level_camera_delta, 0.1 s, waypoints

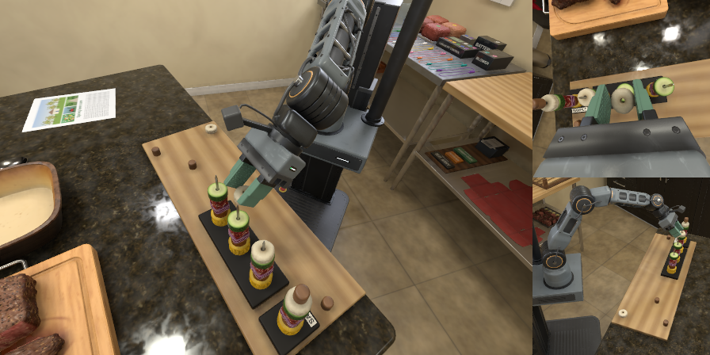R -24 335 278, -59 70 -39, -56 -1 83, 36. Base. Camera 552, 4 74 68, 100 -5 0

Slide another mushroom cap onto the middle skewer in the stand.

R490502493500500500498 B500500500
